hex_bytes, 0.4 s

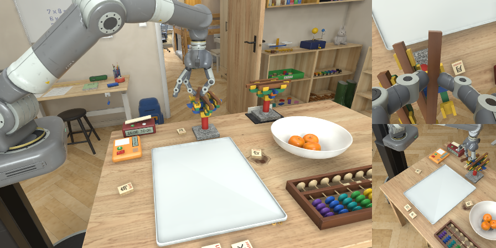R 31 300 897, -5 100 -2, -99 -5 14, 10, tips 0 -19 175, 30 94 177, 0 14 177, -30 95 176. Base. Camera 552, -3 45 89, 100 7 0

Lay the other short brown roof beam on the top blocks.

5E78C68C57E880148BFFF800800800800800800800800800800800800800800800
